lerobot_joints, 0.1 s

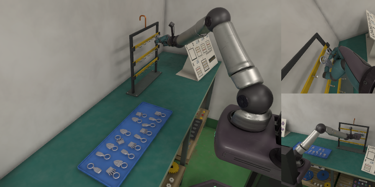R joints 42 51 -2 70 -17 -16 96, 677 -508 1080, 95 -1 -32, -1 -100 -1, 17, tips 17 25 107, 17 67 108, 6 45 63, -10 43 56, -22 42 51. Torso joints 675. Base. Camera 148 719 1496, 40 -74 -54, -89 -46 -1
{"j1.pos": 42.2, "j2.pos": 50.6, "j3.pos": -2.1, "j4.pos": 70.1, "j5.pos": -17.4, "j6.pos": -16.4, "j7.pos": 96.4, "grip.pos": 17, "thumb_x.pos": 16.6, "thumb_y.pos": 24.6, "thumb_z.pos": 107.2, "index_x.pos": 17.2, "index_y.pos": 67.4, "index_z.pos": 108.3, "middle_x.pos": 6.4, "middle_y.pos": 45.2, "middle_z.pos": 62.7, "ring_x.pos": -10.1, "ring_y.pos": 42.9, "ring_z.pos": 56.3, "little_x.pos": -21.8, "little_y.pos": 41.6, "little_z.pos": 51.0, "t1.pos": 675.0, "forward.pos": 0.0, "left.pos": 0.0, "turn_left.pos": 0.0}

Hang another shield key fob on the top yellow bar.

{"j1.pos": 41.2, "j2.pos": 52.6, "j3.pos": -2.9, "j4.pos": 68.3, "j5.pos": -15.9, "j6.pos": -16.5, "j7.pos": 96.1, "grip.pos": 2, "thumb_x.pos": 17.1, "thumb_y.pos": 36.5, "thumb_z.pos": 102.3, "index_x.pos": 19.2, "index_y.pos": 56.1, "index_z.pos": 103.2, "middle_x.pos": 6.4, "middle_y.pos": 45.2, "middle_z.pos": 63.0, "ring_x.pos": -10.1, "ring_y.pos": 42.5, "ring_z.pos": 56.6, "little_x.pos": -21.4, "little_y.pos": 41.6, "little_z.pos": 50.9, "t1.pos": 675.0, "forward.pos": -0.2, "left.pos": 0.2, "turn_left.pos": 0.0}
